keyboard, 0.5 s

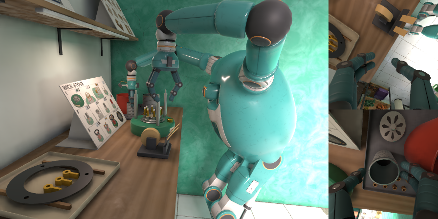R -196 293 1307, 1 100 0, -17 0 99, 75, tips 0 -47 145, 12 45 147, -12 46 147. L 3 129 694, -1 100 0, 94 1 33, 35, tips 0 27 145, 12 -25 146, -12 -25 147. Base. Camera 386, 1 24 97, 100 -4 0

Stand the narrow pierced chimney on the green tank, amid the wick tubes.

R> x18 thumb 0 8 0 index 0 -7 0 middle 0 -7 0
